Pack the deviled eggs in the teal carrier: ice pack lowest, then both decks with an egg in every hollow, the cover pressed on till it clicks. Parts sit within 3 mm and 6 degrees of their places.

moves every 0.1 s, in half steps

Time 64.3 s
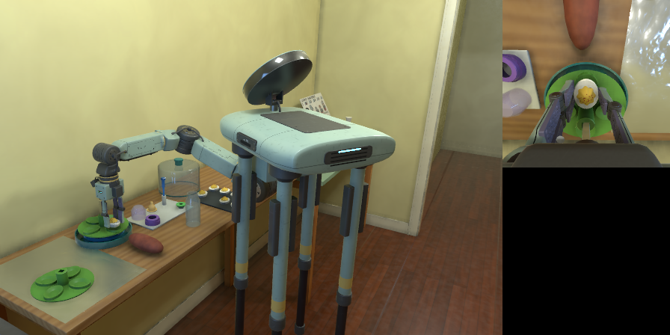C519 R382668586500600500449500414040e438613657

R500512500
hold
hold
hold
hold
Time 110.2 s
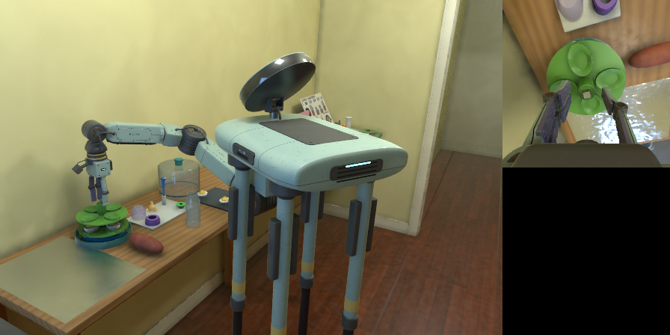C519 R371649593500600500571500429053e447607639

R525410517500496500500
R545410531500494500500
R562422542500494500500
R575442552500494500500
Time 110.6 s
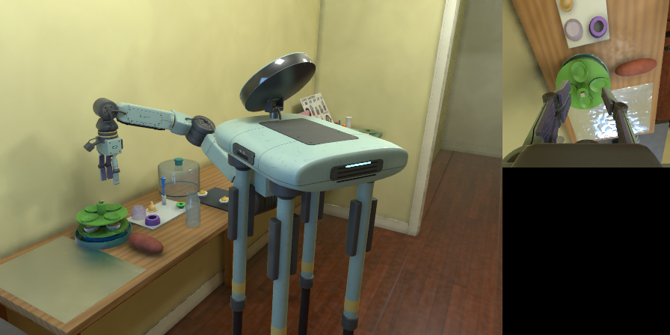C519 R382631600499600500573500432053e455599642

R583460558
R590474562501496499500
R593482562500494497500
R592490564500494497500
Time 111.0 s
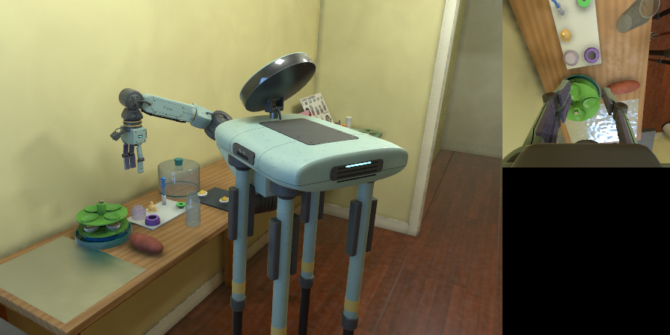C519 R400625613499600500576501435053e472596654

R593498565500494497500
R595502564500494497500
R595504564499494499500
R595508564499496499500
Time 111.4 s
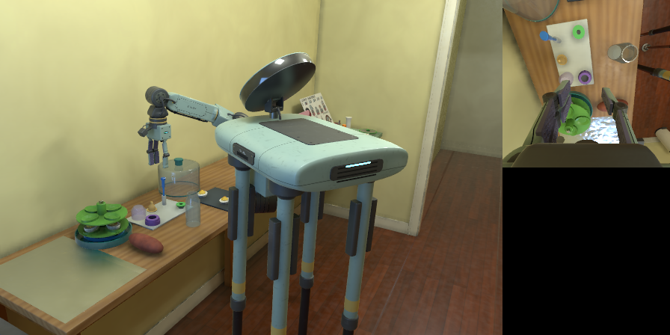C519 R418625625499600500578501438053e491600665

R593510562500496497500
R595510561500494497500
R598510561500494497500e610518514
R598512561500494500500e627502497
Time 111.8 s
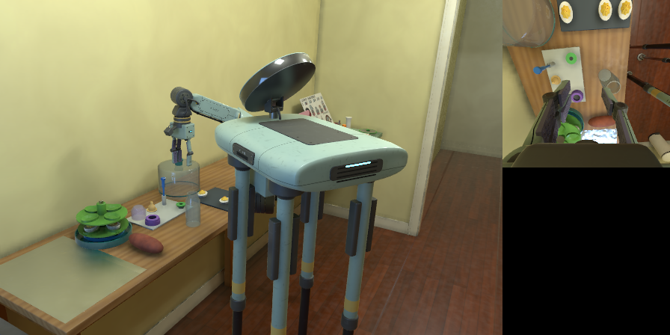C519 R440627639499600500581501441053e513606670

R596512559501494499500e623502487
R596514559500494497500e620510482
R595516558499496499500e613512475
R595520558499496499500e616508463
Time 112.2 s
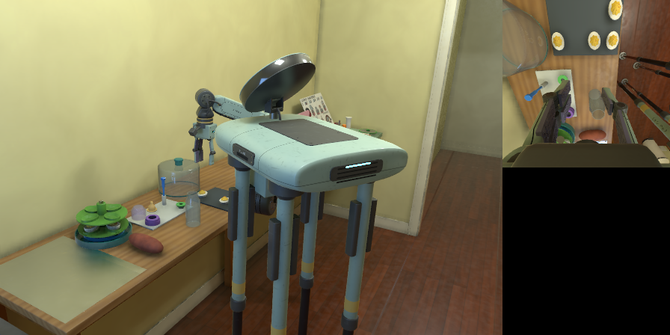C519 R461631652499600500583501444053e539607667

R595522558501494499500e612506453
R592524555501494499500e606496439
R590528554500496500500e596506441
R592536555499496499500e588516444
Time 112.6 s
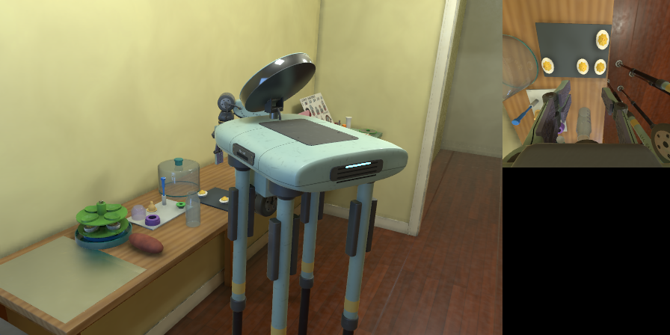C519 R481636664499600500585501447053e562609655

R588544554501494499500e575518445
R579556548501494499500e568512441
R574568545501494499500e559526452
R558578535e545526460
